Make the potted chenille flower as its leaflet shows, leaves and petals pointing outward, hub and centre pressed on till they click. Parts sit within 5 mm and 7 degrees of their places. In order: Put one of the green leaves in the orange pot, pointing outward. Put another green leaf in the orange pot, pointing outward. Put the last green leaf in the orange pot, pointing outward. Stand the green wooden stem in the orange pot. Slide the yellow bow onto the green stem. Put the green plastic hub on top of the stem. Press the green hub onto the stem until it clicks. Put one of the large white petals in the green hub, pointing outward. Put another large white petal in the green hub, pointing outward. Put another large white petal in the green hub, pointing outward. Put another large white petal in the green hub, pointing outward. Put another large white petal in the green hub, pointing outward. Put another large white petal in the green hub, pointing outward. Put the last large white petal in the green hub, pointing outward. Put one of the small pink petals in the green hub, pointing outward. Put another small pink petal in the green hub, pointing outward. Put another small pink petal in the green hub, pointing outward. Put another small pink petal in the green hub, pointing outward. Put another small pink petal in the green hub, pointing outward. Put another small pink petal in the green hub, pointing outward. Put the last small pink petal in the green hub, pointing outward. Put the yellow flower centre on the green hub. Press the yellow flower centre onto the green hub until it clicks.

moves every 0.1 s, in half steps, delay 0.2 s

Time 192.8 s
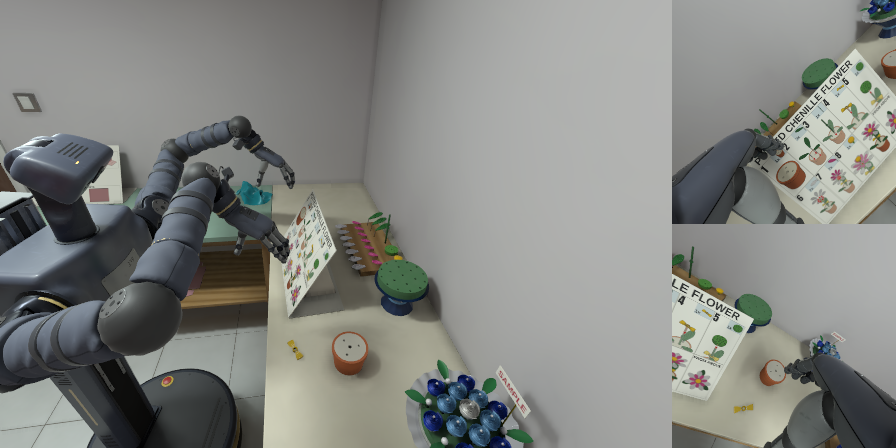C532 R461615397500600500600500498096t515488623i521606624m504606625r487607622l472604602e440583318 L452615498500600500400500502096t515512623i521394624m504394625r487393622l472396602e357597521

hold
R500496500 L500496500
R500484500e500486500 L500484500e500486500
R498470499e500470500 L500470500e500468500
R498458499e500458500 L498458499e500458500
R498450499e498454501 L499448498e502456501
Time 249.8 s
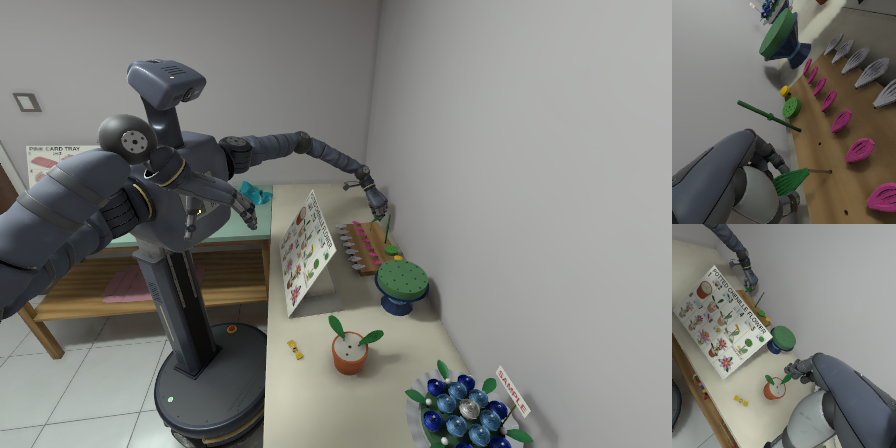C532 R446584377500600500585500553096t515488623i521606624m504606625r487607622l472604602e383580313 L559677550528596506460506591012t515473624i515436625m507457571r490460563l478460556e469597564

L484474465498540500500
L479466452498550500500
L478458442498558502500
L477454436498560502500
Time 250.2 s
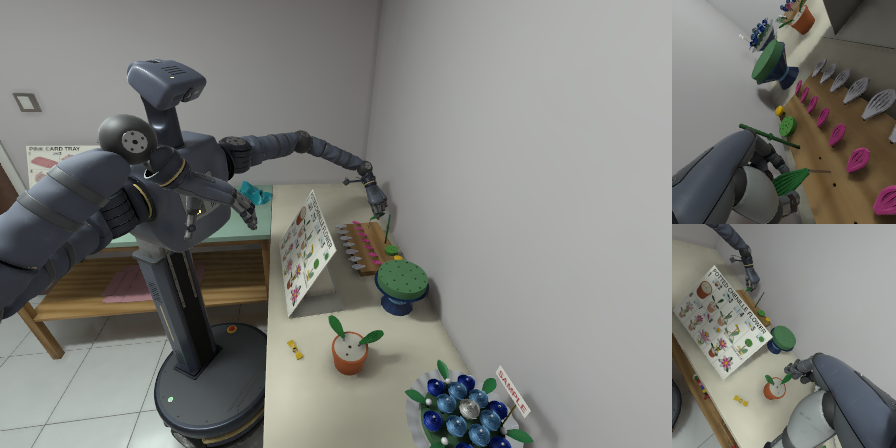C532 R446584377500600500585500553096t515488623i521606624m504606625r487607622l472604602e383580313 L556671544528596498481507598012t515473624i515436625m507457571r490460563l478460556e470596564

L477456432498560502500
L478456428498560500500
L478458422498560500500
L475460414500556500500
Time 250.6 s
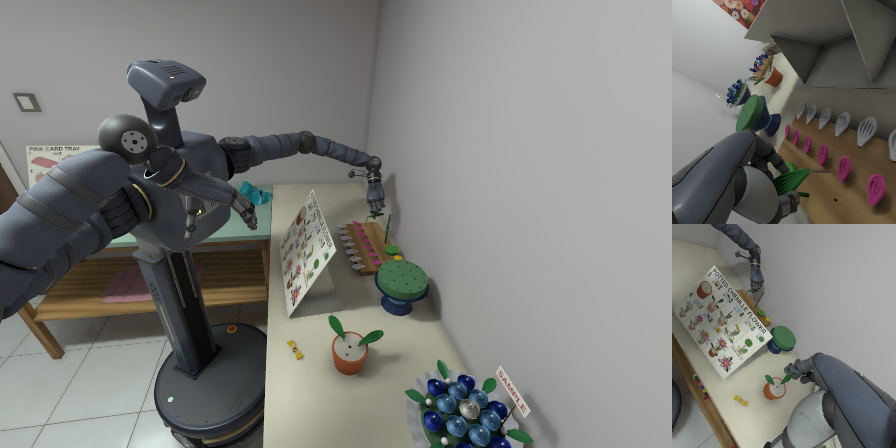C532 R446584377500600500585500553096t515488623i521606624m504606625r487607622l472604602e383580313 L552663531524596487520508598011t515473624i515436625m507457571r490460563l478460556e474595560

L472464406500550500500
L470468405500542500500
L469476401500534498500e522488478
L469482399500526496500
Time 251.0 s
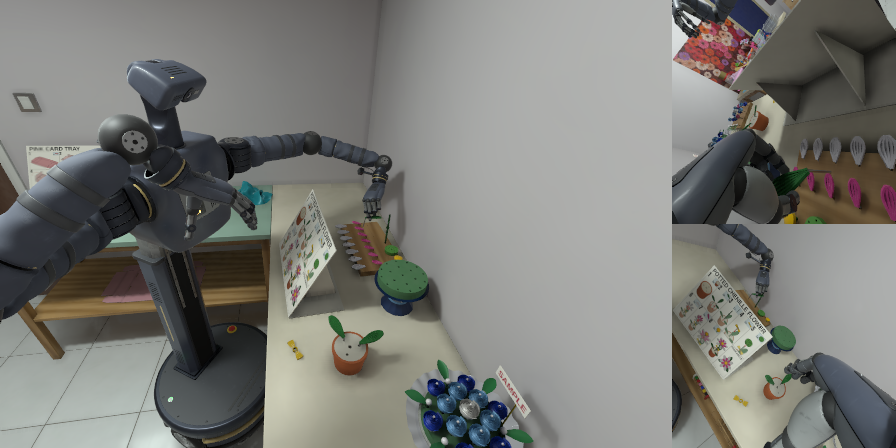C532 R446584377500600500585500553096t515488623i521606624m504606625r487607622l472604602e383580313 L545653510516596478562508578011t515473624i515436625m507457571r490460563l478460556e481594554

L469484397500520496500
L471486396500518496500
L473488394500522496500e530490461
L475488394500524498500
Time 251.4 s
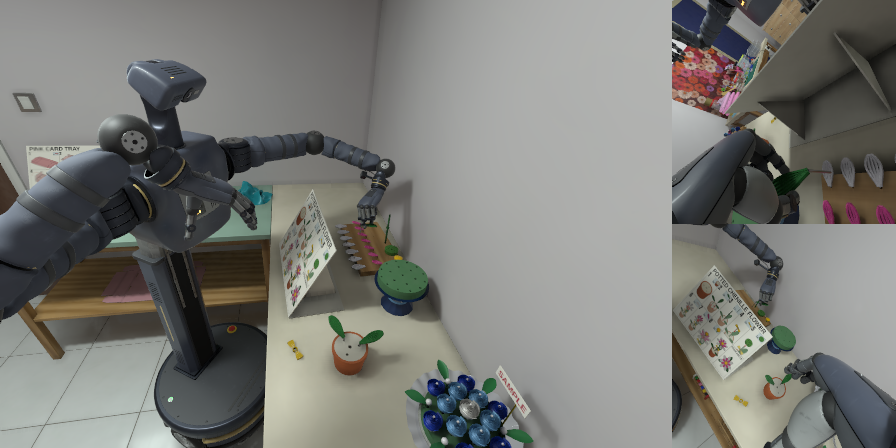C532 R446584377500600500585500553096t515488623i521606624m504606625r487607622l472604602e383580313 L539649488515596475576505565011t515473624i515436625m507457571r490460563l478460556e484592549

L479484396500528498500
L483484395500534500500
L489486395500538500500e542496405
L491486394498538498500e539494395
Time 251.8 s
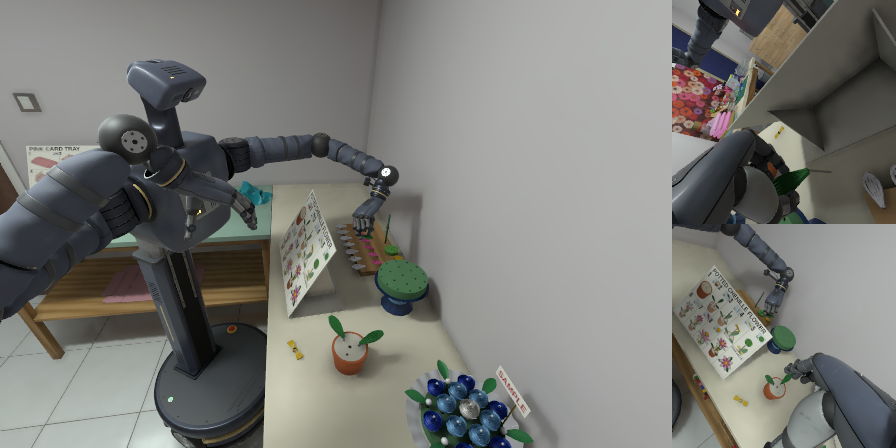C532 R446584377500600500585500553096t515488623i521606624m504606625r487607622l472604602e383580313 L533646465511596473587504548011t515473624i515436625m507457571r490460563l478460556e492591538

L493484396496538498500e531494390
L494486402496538498500
L496488422496532498500
L498492444496522500500
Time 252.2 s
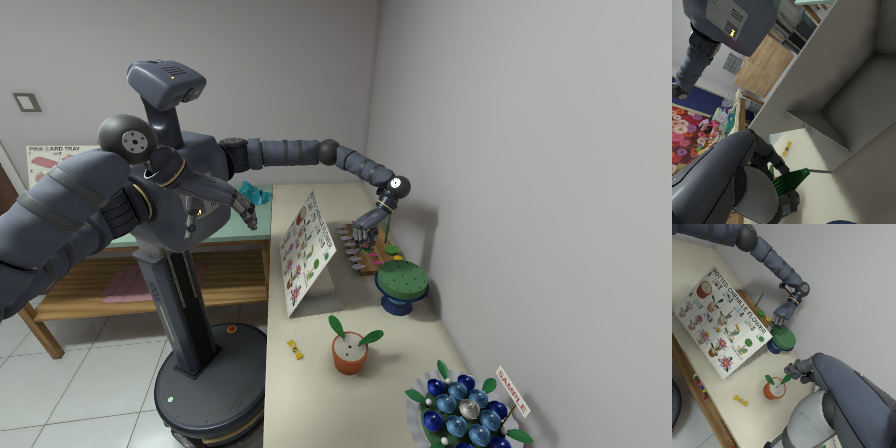C532 R446584377500600500585500553096t515488623i521606624m504606625r487607622l472604602e383580313 L531643441503595469598504521011t515473624i515437625m507457571r490460563l478460556e500590516

L499496472498512500500
L499500492
hold
hold
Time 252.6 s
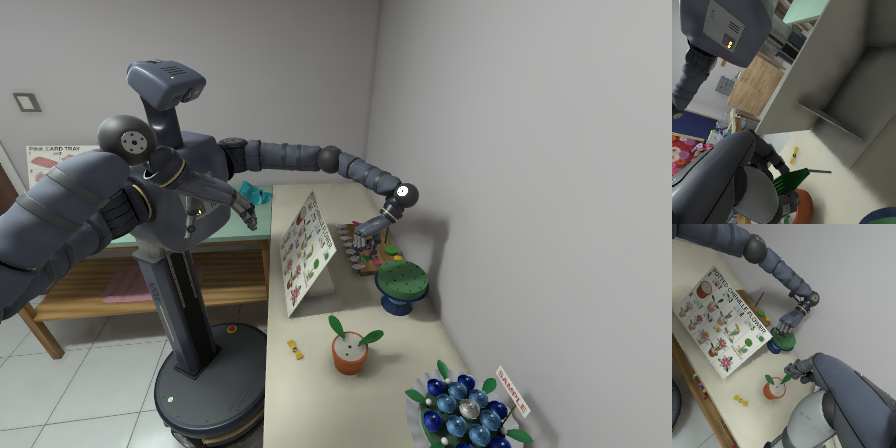C532 R446584377500600500585500553096t515488623i521606624m504606625r487607622l472604602e383580313 L530642431498594467600504507011t515473624i515437625m507457571r490460563l478460556e502591499

hold
B500500495
B500500487
B500500476
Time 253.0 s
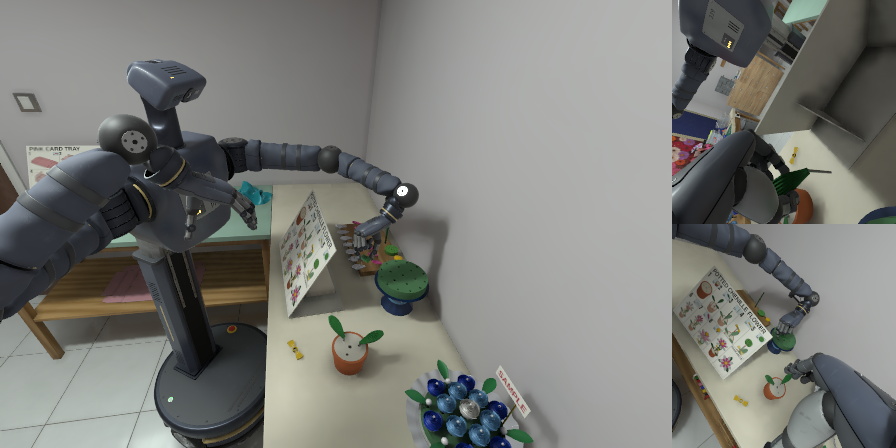C532 R446584377500600500585500553096t515488623i521606624m504606625r487607622l472604602e383580313 L531642431499594467600504506011t515472624i515437625m507457571r490460563l478460556e502591499

R498500498 B500500467
L497498496 B500500458
B500500450
R498500498 B500500443
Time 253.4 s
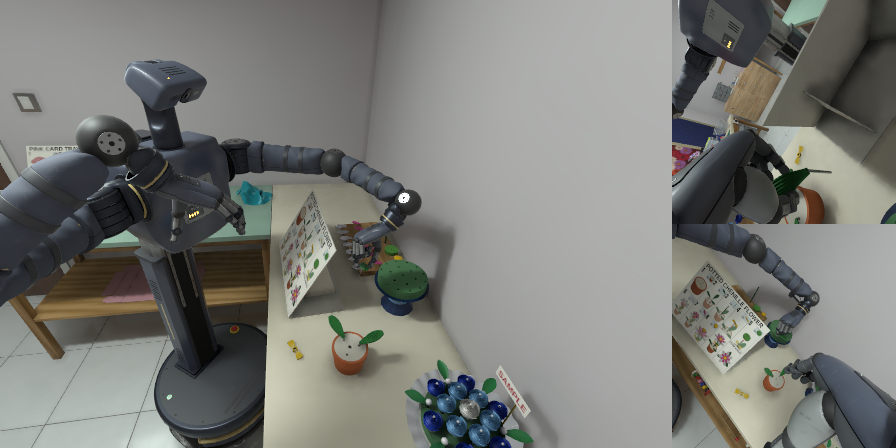C532 R441584373500600500588500548096t515488623i521606624m504606625r487607622l472604602e374580314 L529642422496594467600504500011t515472624i515437625m507457571r490460563l478460556e504591492

L500500498 B500500437
B500500431
B500500427
B500500423
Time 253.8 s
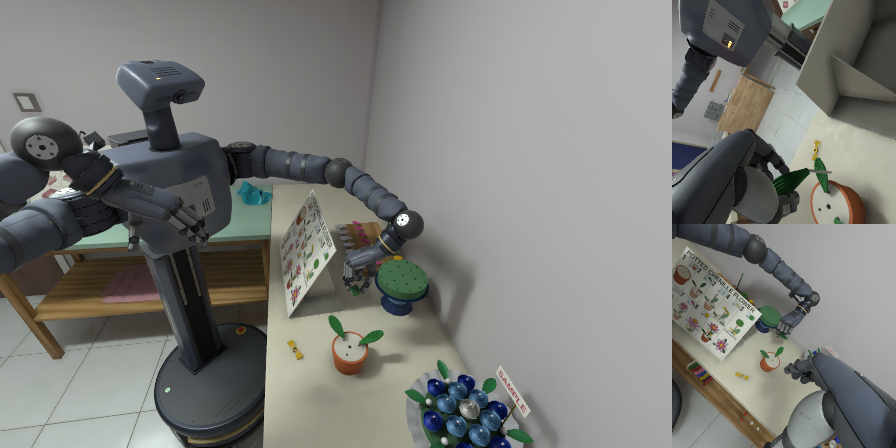C532 R424584363500600500596500530096t515488623i521606624m504606625r487607622l472604602e350580317 L520642393490594468598504481011t515472624i515437625m507457571r490460563l478460556e509591470

B500500421
R498498501 Lt501497500i500501500 B500500419
B500500419
B500500420
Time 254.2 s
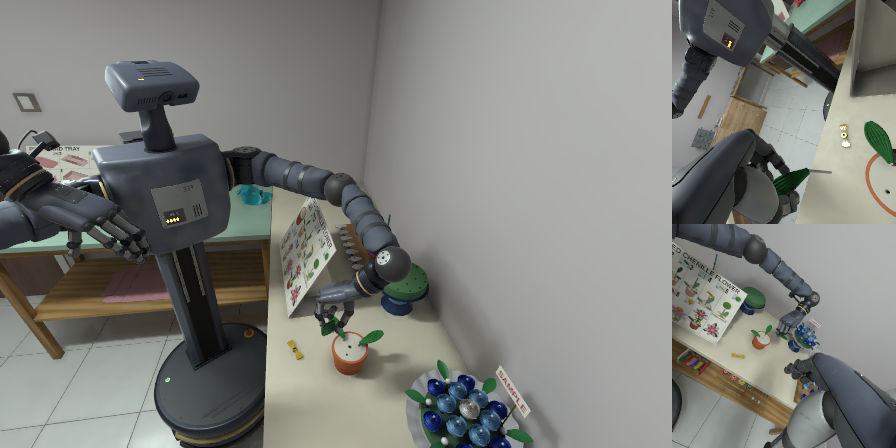C532 R402584355500600500600500506096t515488623i521606624m504606625r487607622l472604602e319580328 L502642362483594472591504458011t515472624i515437625m507457571r490460563l478460556e509591440

Li501503500 B500500423
B500500426
B500500430
Lt500497500i500504499 B500500436
